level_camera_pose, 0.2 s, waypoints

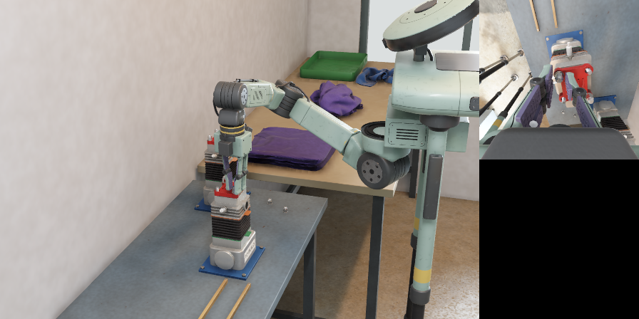R -35 732 1504, 0 100 0, -87 0 50, 20. Base. Camera 992, -1 40 92, 100 3 0
R491683626500600500413500550020 B500500500

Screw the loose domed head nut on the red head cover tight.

R491683626500600500400500504020
